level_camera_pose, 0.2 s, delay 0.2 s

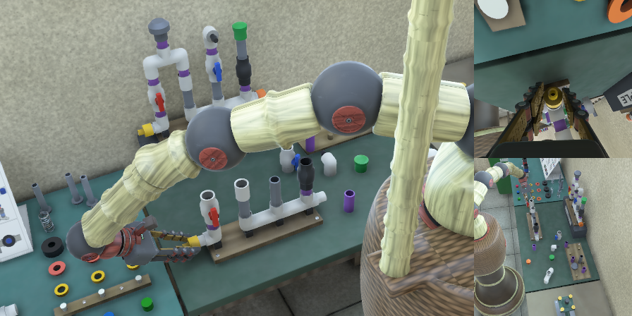R -216 1037 896, 63 63 44, -37 -25 89, 33. Base. Camera 1087, -6 65 76, 100 9 0
R446759474563563544463475589033 B500500500

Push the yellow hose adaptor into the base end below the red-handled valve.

R450760476564563544463475589001
